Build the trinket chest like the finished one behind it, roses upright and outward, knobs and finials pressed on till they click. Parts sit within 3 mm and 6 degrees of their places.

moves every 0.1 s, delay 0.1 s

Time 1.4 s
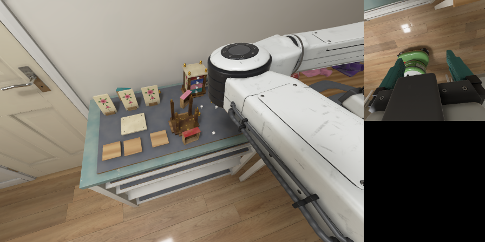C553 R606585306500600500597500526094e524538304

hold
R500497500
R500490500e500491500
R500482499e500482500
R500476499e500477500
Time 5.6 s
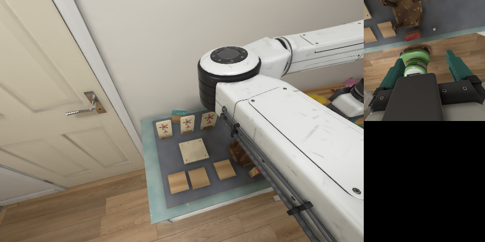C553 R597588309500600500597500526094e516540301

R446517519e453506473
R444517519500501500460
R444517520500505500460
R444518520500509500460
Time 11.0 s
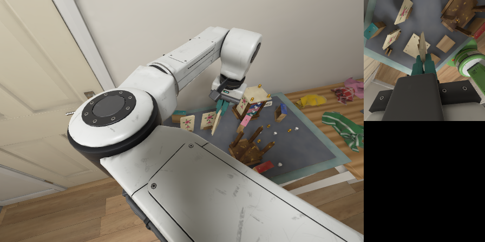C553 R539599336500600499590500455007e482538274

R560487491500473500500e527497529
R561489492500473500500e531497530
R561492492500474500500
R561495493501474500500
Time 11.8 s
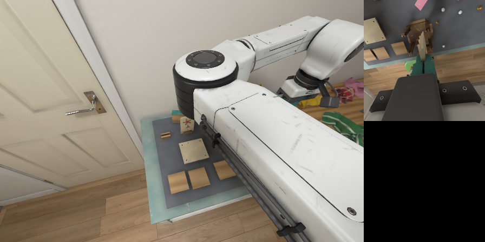C553 R588595330500600500597500525007e512538299

R509508499
R502503500
hold
hold
R500507500
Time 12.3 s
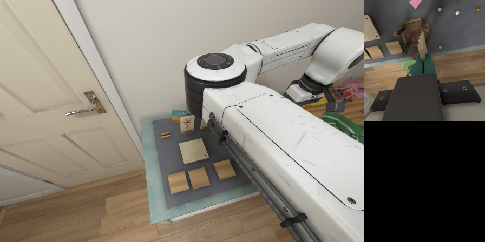C553 R591597330500600500597500526007e513540300

R500514499
R500516499
R500512500501500500500
R500506500
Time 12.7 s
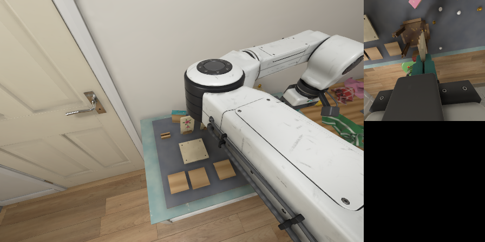C553 R591602329500600500597500526007e514542299

hold
hold
R500514500
R500529500
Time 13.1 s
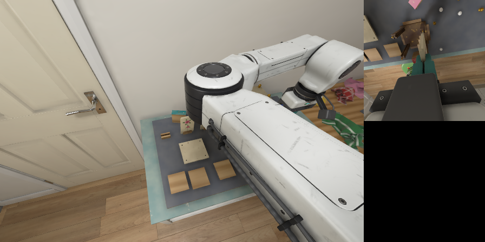C553 R590604329500600501597500526007e514545299

R500541500e502520496
R500544500e503520496
R500546500e504523495
R500543500e505523495
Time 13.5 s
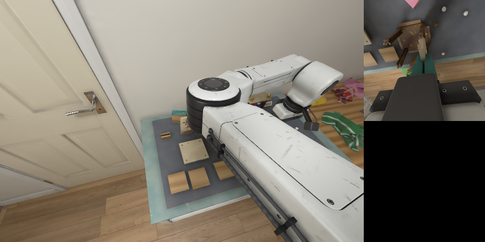C553 R590622330500600500597500526007e515554297

R500533500e505517496
R500522500500500500513e503511497
R500511500
hold
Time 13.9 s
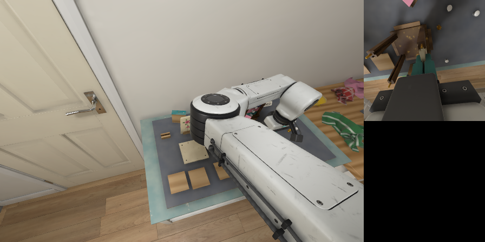C553 R590634330500600500597500526007e517559296

hold
hold
hold
hold
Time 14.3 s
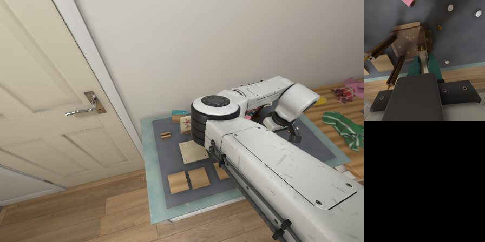C553 R590635330500600500597500526020e517559296

hold
R500485500
R500472500500500500504
R497470501
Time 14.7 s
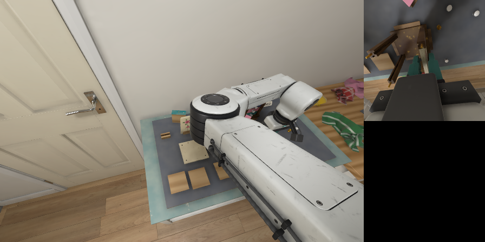C553 R590631330500600500597500526020e516559296

R493475502
R481483506500496500500e485489496
R468490511500491500500e478491491
R455496515499482500500e472496485
